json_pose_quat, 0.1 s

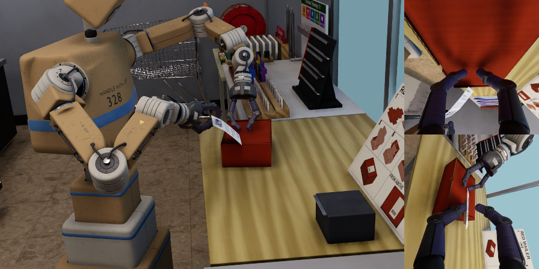R 403 -10 169, 46 80 -37, 57 5 82, 14, tips 0 -16 146, 0 14 146. L 468 130 97, 5 -50 -87, 100 9 0, 16, tips 0 17 146, 0 -16 147. Base. Camera 734 -1489 669, -23 91 -34, 97 22 -7
{"right": {"position": [0.403, -0.010, 0.169], "rotation": [0.012, 0.399, 0.725, 0.561], "gripper": 0.014, "thumb": [0.000, -0.016, 0.146], "index": [0.000, 0.014, 0.146]}, "left": {"position": [0.468, 0.130, 0.097], "rotation": [0.192, 0.651, 0.714, -0.173], "gripper": 0.016, "thumb": [0.000, 0.017, 0.146], "index": [0.000, -0.016, 0.147]}, "base": [0.000, 0.000, 0.000]}

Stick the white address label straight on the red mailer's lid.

{"right": {"position": [0.404, -0.013, 0.170], "rotation": [0.008, 0.396, 0.726, 0.563], "index": [0.000, 0.015, 0.146]}, "left": {"position": [0.466, 0.130, 0.094], "rotation": [0.191, 0.651, 0.713, -0.174]}}
